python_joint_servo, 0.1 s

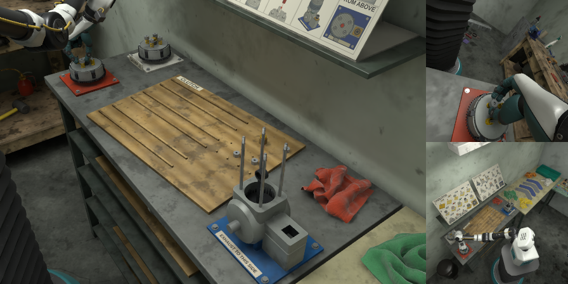R joints 49 15 50 47 -110 -100, 538 -273 98, 0 0 -100, -18 98 0, 19, tips 15 29 125, 23 64 125, 6 64 125, -10 40 66, -21 39 59. Torso joints 449. Base. Camera -788 -653 759, 79 -3 -61, -5 -100 0
arm.servo_j([0.863, 0.258, 0.879, 0.817, -1.925, -1.743])
arm.gripper.move(0.019)
arm.move_thumb(0.015, 0.029, 0.125)
arm.move_index(0.023, 0.064, 0.125)
arm.move_middle(0.006, 0.064, 0.125)
arm.move_ring(-0.010, 0.040, 0.066)
arm.move_little(-0.021, 0.039, 0.059)
torso.move(0.449)
base.move(0.000, 0.000, 0.000)

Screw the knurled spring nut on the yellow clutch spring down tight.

arm.servo_j([0.866, 0.258, 0.871, 0.814, -1.923, -1.748])
arm.move_index(0.023, 0.063, 0.125)
arm.move_middle(0.007, 0.064, 0.125)
